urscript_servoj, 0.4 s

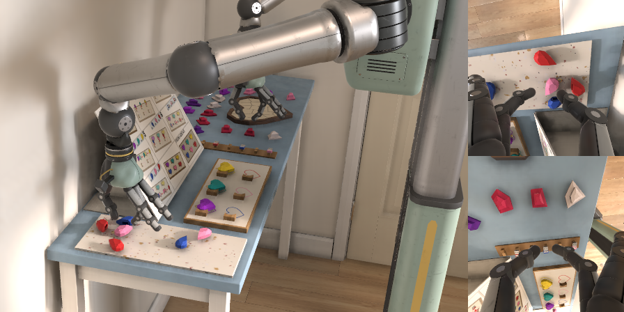R joints 86 67 -114 112 -61 -3 -47, 402 -330 892, -6 14 -99, -100 1 7, 18, tips 0 -19 144, 23 102 129, 0 18 146, -23 102 129. L joints 78 36 -102 75 -71 -3 -63, 563 266 863, -5 1 -100, 98 -21 -6, 34, tips 0 27 145, 23 -98 133, 0 -25 147, -23 -102 130. Torso joints 836. Base. Camera 77 1500 1669, 17 -88 -44, -97 -22 5
servoj([1.4979, 1.1682, -1.9970, 1.9548, -1.0658, -0.0586, -0.8216]) # right
rq_move(218) # right
set_thumb([0.000, -0.019, 0.144]) # right
set_index([0.023, 0.102, 0.129]) # right
set_middle([0.000, 0.018, 0.146]) # right
set_ring([-0.023, 0.102, 0.129]) # right
servoj([1.3544, 0.6261, -1.7851, 1.3068, -1.2413, -0.0570, -1.0970]) # left
rq_move(185) # left
set_thumb([0.000, 0.027, 0.145]) # left
set_index([0.023, -0.098, 0.133]) # left
set_middle([0.000, -0.025, 0.147]) # left
set_ring([-0.023, -0.102, 0.130]) # left
set_torso([0.836])
set_base([0.000, 0.000, 0.0000])

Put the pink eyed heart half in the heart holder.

servoj([1.4980, 1.1693, -1.9971, 1.9555, -1.0654, -0.0586, -0.8221]) # right
rq_move(217) # right
set_thumb([0.000, -0.018, 0.144]) # right
set_index([0.023, 0.102, 0.130]) # right
servoj([1.3422, 0.5928, -1.7845, 1.2502, -1.2326, -0.0603, -1.0739]) # left
rq_move(186) # left
set_index([0.023, -0.101, 0.130]) # left
set_ring([-0.023, -0.103, 0.130]) # left
set_base([0.000, 0.000, 0.0001])
